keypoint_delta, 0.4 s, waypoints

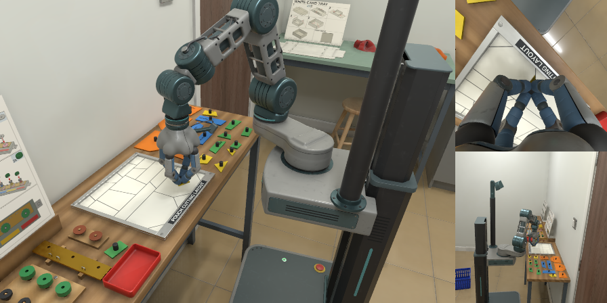R -111 569 784, 1 100 0, -39 1 -92, 6, tips 0 -12 156, 13 0 157, 0 13 157, -13 0 157. Base. Camera 634, 2 53 85, 100 -3 0

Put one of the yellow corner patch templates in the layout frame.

R463502390486501493510500501t500514493i479500487m500478486r521500487 B500500500
